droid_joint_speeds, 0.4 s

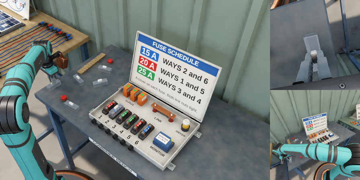R joints -26 -6 113 0 72 48, 532 227 31, 0 0 -100, 37 93 0, 11. Camera -330 -598 1032, 67 26 -70, 35 -94 -1

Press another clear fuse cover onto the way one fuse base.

[0.04, -0.04, -0.10, 0.00, 0.15, -0.04, 1.00]
